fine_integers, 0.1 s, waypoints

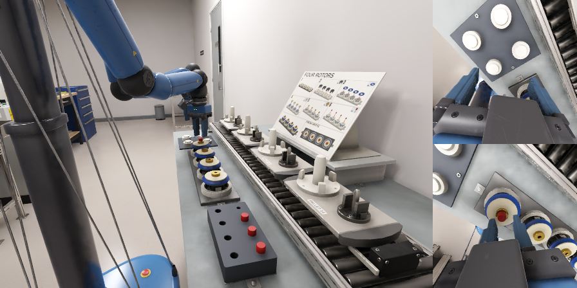R 391 167 61, 0 0 -100, 71 -70 0, 31. L 389 339 90, 0 0 -100, 72 -70 0, 94. Base. Camera 282 -776 322, 17 93 -31, 98 -19 -3
39128,16738,6089,28946,12159,2,3146,38921,33929,8963,-28936,-12230,-7,9396,0,0,0

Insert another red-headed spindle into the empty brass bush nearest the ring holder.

39214,15126,7240,28956,12111,-67,3146,38917,33872,8991,-28979,-12261,26,9396,68,0,-4
